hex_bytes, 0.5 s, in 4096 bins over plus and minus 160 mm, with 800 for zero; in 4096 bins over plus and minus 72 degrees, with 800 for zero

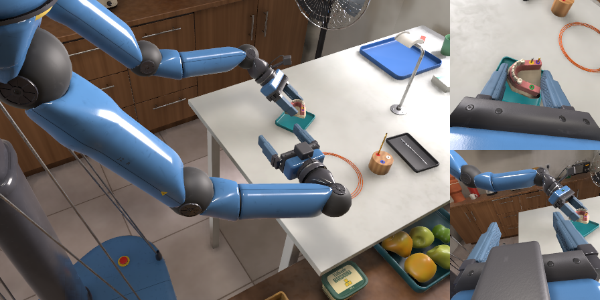R 150 674 715, -44 0 90, 90 1 44, 94. L 239 787 980, 73 61 -30, -38 0 -92, 57. Base. Camera 1736, 1 71 70, 100 -1 0

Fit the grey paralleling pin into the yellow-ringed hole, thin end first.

8008008008008008000077267E28AF8178047EE804800800800
